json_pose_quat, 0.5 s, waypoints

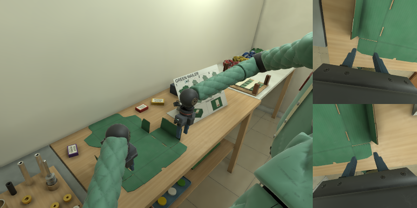R 550 -208 85, 3 10 -99, -20 -97 -10, 50. L 623 145 85, -1 -10 -100, -20 -97 10, 50. Base. Camera 211 551 770, 47 -71 -53, -83 -56 2
{"right": {"position": [0.550, -0.208, 0.085], "rotation": [0.050, -0.993, 0.102, -0.008], "gripper": 0.050}, "left": {"position": [0.623, 0.145, 0.085], "rotation": [0.050, 0.994, -0.101, -0.002], "gripper": 0.050}, "base": [0.000, 0.000, 0.000]}

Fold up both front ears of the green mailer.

{"right": {"position": [0.547, -0.210, 0.012], "rotation": [0.042, -0.994, 0.102, -0.005]}, "left": {"position": [0.620, 0.148, 0.013], "rotation": [0.036, 0.994, -0.101, -0.006]}}
